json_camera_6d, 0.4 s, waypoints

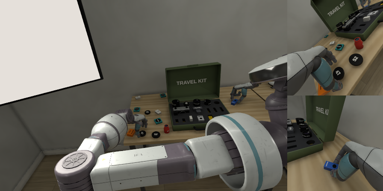R 743 38 1271, -19 94 30, -59 -35 73, 11, tips 21 35 153, 23 78 155, 9 56 78. L -15 241 1095, 15 83 53, -39 54 -75, 77, tips 22 -10 153, 34 -107 155, 9 -107 155. Base. Camera 1601, -14 -85 -51
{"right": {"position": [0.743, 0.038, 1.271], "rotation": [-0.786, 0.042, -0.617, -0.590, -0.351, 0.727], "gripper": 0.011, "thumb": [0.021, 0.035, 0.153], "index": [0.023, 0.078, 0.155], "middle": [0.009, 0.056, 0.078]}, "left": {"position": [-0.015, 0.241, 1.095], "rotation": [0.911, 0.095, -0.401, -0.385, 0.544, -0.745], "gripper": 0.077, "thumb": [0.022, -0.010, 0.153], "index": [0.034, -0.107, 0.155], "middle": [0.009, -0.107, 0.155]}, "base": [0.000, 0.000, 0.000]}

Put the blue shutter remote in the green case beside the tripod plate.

{"right": {"position": [0.743, 0.038, 1.271], "rotation": [-0.792, 0.042, -0.609, -0.582, -0.352, 0.733], "gripper": 0.014, "thumb": [0.022, 0.033, 0.153], "index": [0.023, 0.079, 0.155], "middle": [0.009, 0.056, 0.078]}, "left": {"position": [-0.015, 0.241, 1.095], "rotation": [0.911, 0.095, -0.401, -0.385, 0.544, -0.745], "gripper": 0.077, "thumb": [0.022, -0.010, 0.153], "index": [0.034, -0.106, 0.155], "middle": [0.009, -0.107, 0.155]}, "base": [0.000, -0.001, 0.000]}
